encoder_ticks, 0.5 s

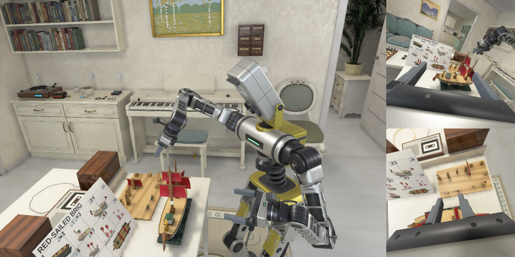R joints 123 51 -109 116 -101 93 98, 466 -264 1099, 42 -33 -84, -60 -80 1, 37. L joints -3 24 33 136 -84 73 -26, 374 218 1103, 62 -78 -7, -77 -62 13, 110. Torso joints 420. Base. Camera 808 814 1725, -40 -81 -42, -89 46 -4
3444,2623,812,3366,904,3110,3159,37,2015,2317,2419,3590,1096,2882,1750,110,420,0,0,2048

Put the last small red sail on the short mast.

3336,2771,748,3309,750,2955,3030,37,2015,2317,2419,3590,1096,2882,1750,110,420,0,0,2048
